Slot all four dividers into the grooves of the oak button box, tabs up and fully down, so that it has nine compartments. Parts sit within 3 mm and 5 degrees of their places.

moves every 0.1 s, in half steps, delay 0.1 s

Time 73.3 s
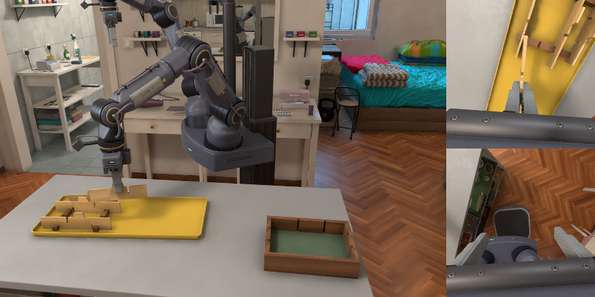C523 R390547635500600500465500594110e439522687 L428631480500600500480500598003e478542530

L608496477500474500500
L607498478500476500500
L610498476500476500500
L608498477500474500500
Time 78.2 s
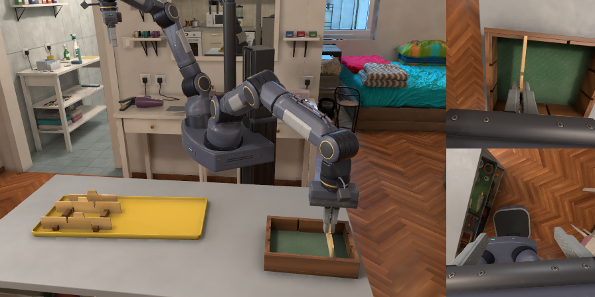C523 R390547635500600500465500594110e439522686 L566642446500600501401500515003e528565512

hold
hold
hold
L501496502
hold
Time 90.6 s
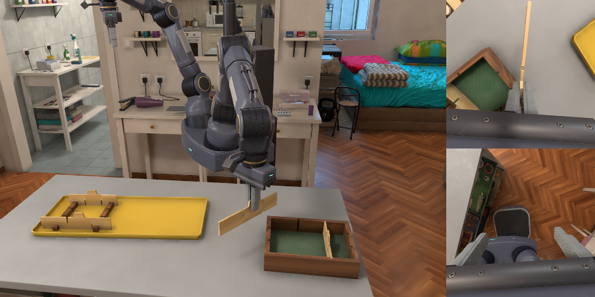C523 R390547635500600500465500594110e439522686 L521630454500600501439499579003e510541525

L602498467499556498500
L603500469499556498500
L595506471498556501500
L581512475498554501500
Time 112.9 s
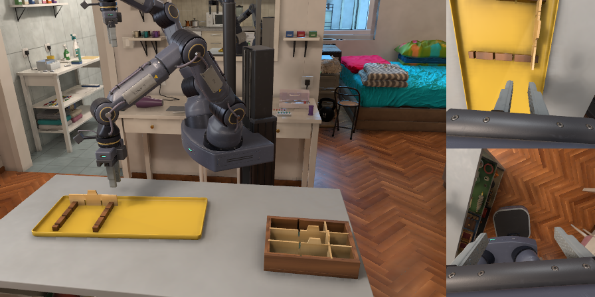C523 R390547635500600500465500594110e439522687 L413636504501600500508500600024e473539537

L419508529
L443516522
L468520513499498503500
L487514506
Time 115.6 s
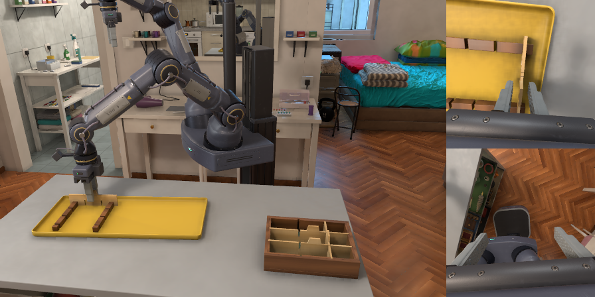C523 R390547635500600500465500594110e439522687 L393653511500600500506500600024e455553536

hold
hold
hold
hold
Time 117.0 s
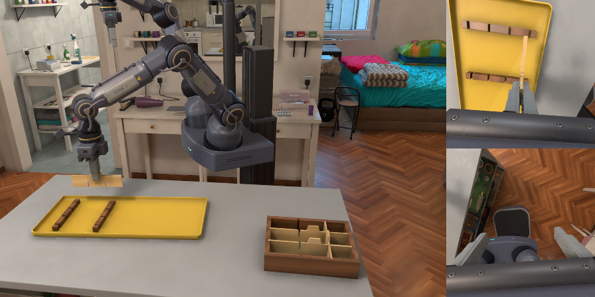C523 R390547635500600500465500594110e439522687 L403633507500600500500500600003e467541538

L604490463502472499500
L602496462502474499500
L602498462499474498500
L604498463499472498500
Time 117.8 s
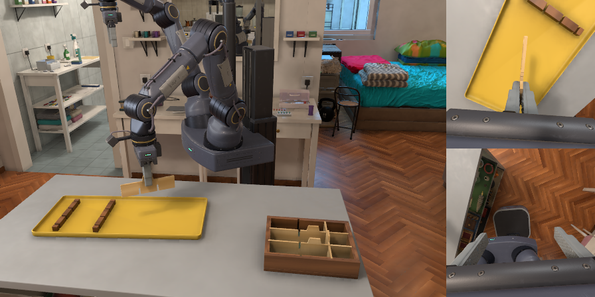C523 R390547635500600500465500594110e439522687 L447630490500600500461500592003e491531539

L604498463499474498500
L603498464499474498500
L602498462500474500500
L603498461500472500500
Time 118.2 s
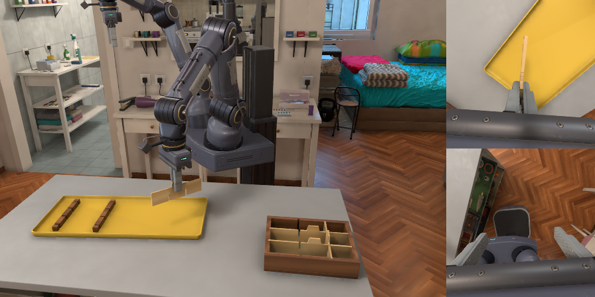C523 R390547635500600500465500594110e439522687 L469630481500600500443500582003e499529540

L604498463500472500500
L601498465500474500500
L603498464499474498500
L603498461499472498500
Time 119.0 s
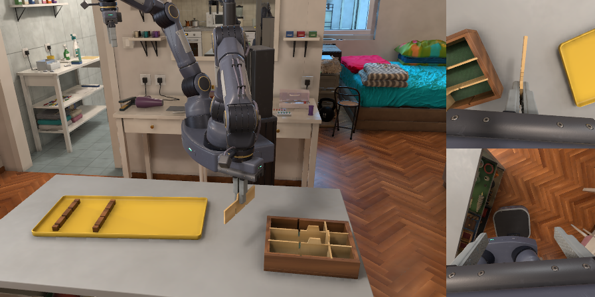C523 R390547635500600500465500594110e439522686 L513630463500600501415500552003e506535532

L602498462500474500500
L604500463500474500500
L595506467499472498500
L583512471499472498500
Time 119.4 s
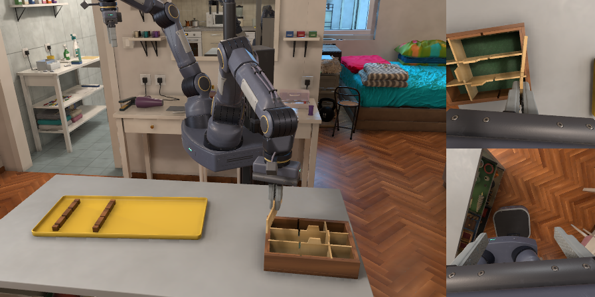C523 R390547635500600500465500594110e439522686 L535631454500600501406500534003e511543523

L555520482498478501500
L531524490498482501500
L514514496
L506504501499496498500
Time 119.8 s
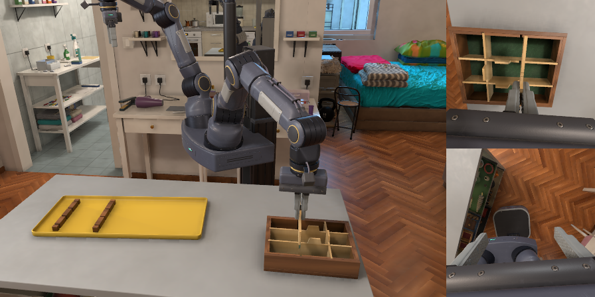C523 R390547635500600500465500594110e439522686 L548635449500600500401500517003e516552517

hold
L499498503500500500500
L499500503
L499512503
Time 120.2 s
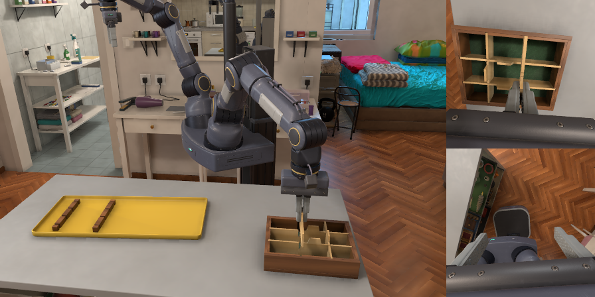C523 R390547635500600500465500594110e439522687 L549636449501600500401501515003e516553516

L498524504
L498526504
L497518502
L499510503
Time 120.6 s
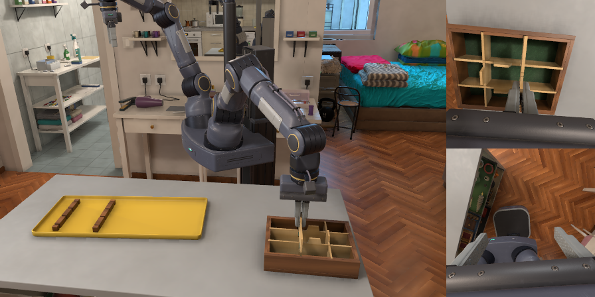C523 R390547635500600500465500594110e439522686 L548640449500600500401500515003e516554515

L501504502
L504500502
hold
L506500501
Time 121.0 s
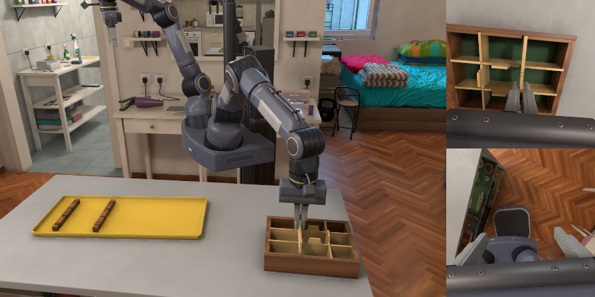C523 R390547635500600500465500594110e439522686 L548642449500600500401500515003e516555515

L506502501
L504506502
L499504503
hold
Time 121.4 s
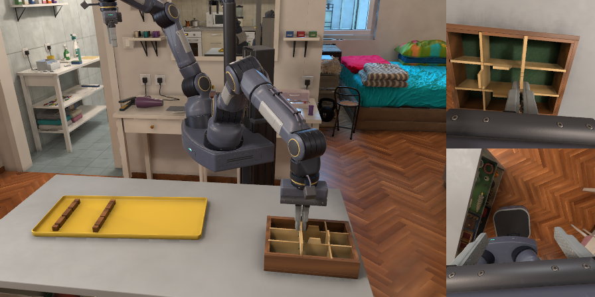C523 R390547635500600500465500594110e439522686 L549642449500600500401500515003e516555515

hold
L499498503
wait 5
L499496503
hold
hold
L499498503
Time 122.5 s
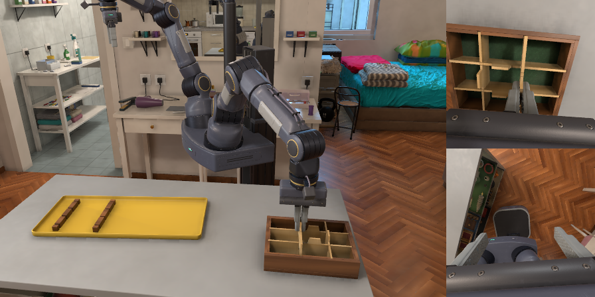C523 R390547635500600500465500594110e439522686 L548643449501600500401501515003e516555515

L499504503
L499512503
L499520503
L499524503
L501526502
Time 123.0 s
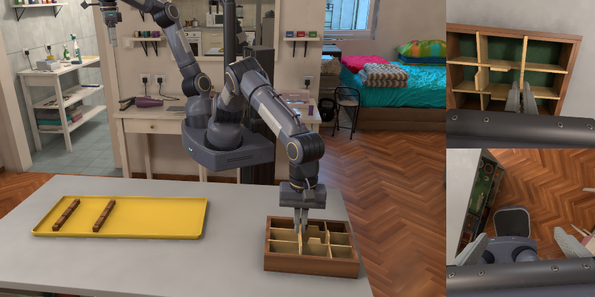C523 R390547635500600500465500594110e439522686 L548645449501600500401501515003e516556514

L501524502
L501518502
L501512502
L501506502
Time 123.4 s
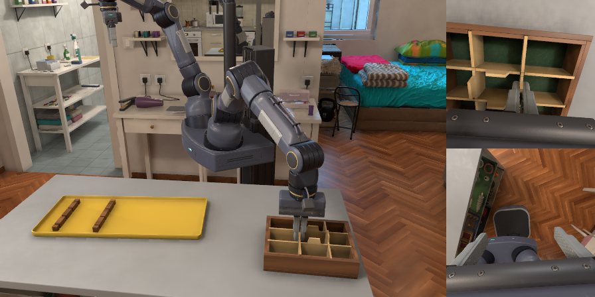C523 R390547635500600500465500594110e439522686 L548651449500600500401500515003e516559513

hold
hold
L501500502500500500521
hold
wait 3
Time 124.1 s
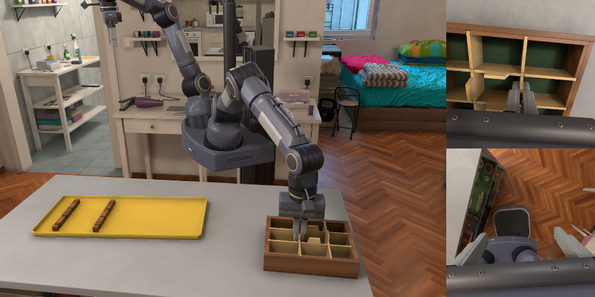C523 R390547635500600500465500594110e439522686 L548652449500600500401500515003e516559512

hold
hold
hold
hold
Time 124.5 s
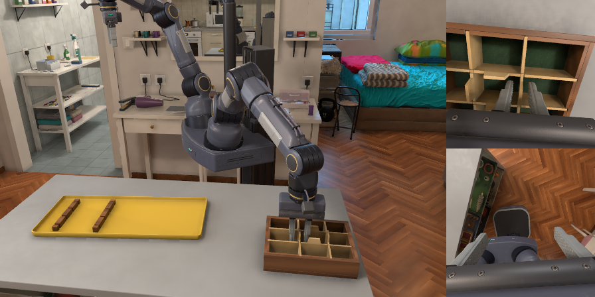C523 R390547635500600500465500594110e439522686 L548652449500600500401500515024e516559512

hold
L502478503
L500458504
L500436504
L498424508
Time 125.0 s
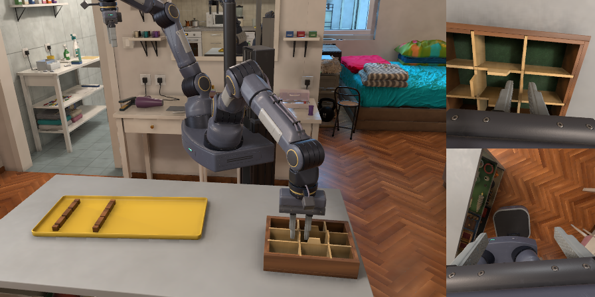C523 R390547635500600500465500594110e439522686 L548647449500600500401500515024e516557514

L494412520
L490412537
L484420553
L483436563
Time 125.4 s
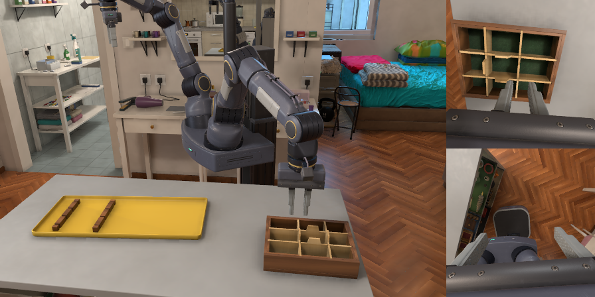C523 R390547635500600500465500594110e439522686 L547630453500600500401500515024e514547521

L483454560
L486472546
L493486526
hold
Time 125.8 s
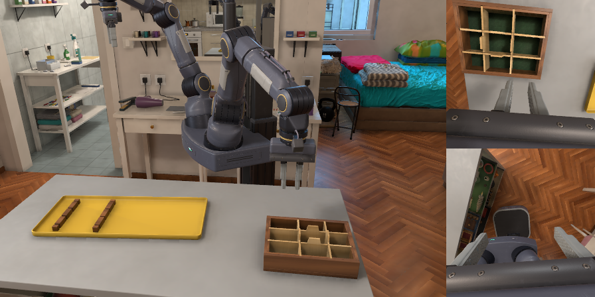C523 R390547635500600500465500594110e439522686 L543620465501600500401501515024e512535532

hold
hold
hold
hold
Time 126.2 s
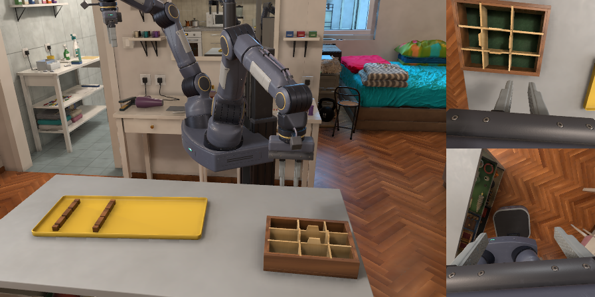C523 R390547635500600500465500594110e439522686 L543619466500600500401500515024e512534533

hold
hold
hold
hold
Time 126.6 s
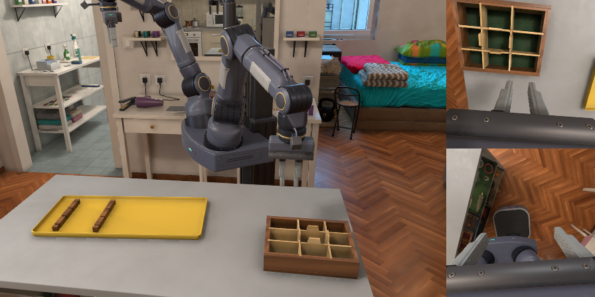C523 R390547635500600500465500594110e439522686 L543619466500600500401500515024e512534533

hold
hold
hold
hold
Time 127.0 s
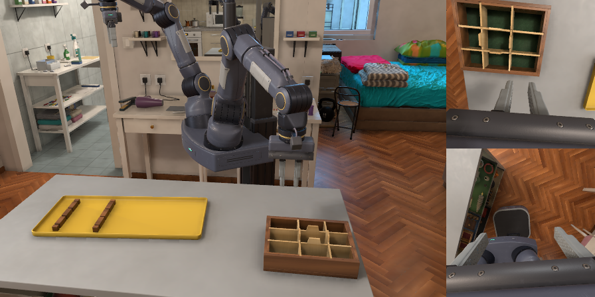C523 R390547635500600500465500594110e439522686 L543619466500600500401500515024e512534533

done
